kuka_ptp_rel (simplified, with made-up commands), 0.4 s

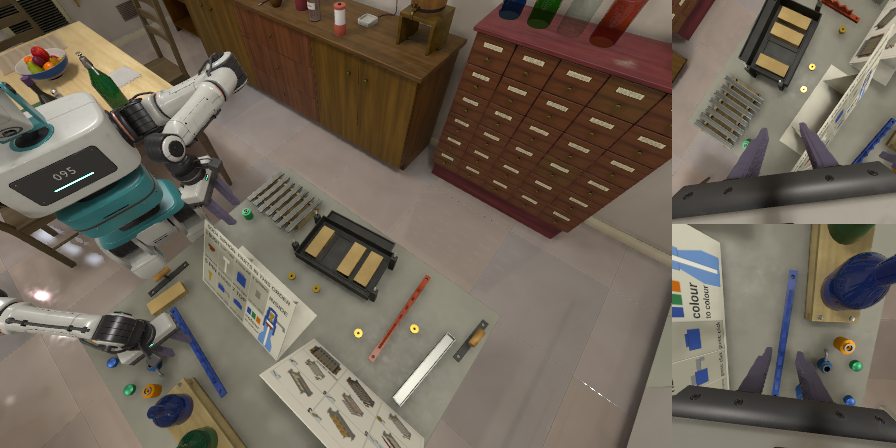R joints 89 6 -105 52 99 -78 -138, 580 -59 115, 0 0 -100, 6 -100 0, 44. L joints 126 55 -110 115 -79 95 108, 425 288 312, 13 17 -98, 79 -62 0, 58. Torso joints 398. Base. Camera 983 265 986, -42 29 -86, 63 78 -5

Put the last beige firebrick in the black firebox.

R: PTP_REL {A1 -4.83, A2 -1.52, A3 -2.49, A4 -3.12, A5 -1.06, A6 5.43, A7 -0.99}
L: PTP_REL {A1 -0.06, A2 -0.02, A3 -0.03, A4 0.08, A5 -0.06, A6 -0.07, A7 0.09}
